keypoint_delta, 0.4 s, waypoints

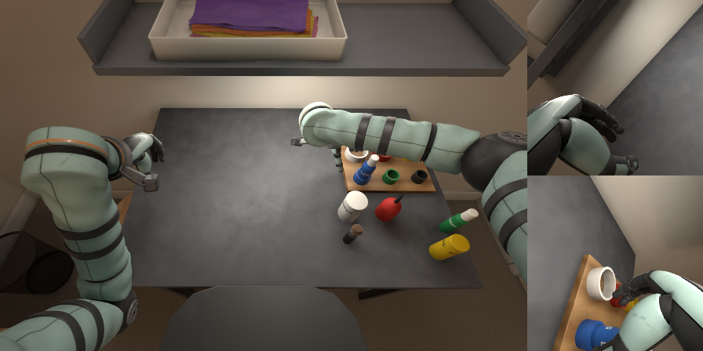R 226 533 384, 38 88 -30, 56 4 82, 70, tips 13 -2 104, 18 81 105, 3 80 105. L -214 404 269, 0 100 7, -1 7 -100, 29, tips 13 -19 104, 18 -60 105, 3 -60 105. Base. Head 0 52. Camera 624, 0 85 52, 100 0 0

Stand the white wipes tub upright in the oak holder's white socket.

R489481479506517533471510542t500500500i500500500m500500500 L500500500500500496500500505t500500500i500500500m500500500 B500500500
